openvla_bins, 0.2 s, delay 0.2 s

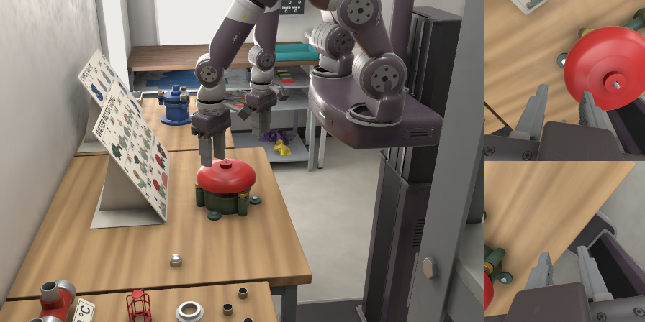R 58 -95 1484, 0 90 43, 61 -34 72, 34. L -72 -8 1209, 1 90 44, 55 -37 75, 42. Base. Camera 1545, -1 -90 -43

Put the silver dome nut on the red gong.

128 128 128 128 128 128 93 118 152 110 128 77 104 115 128 128 128
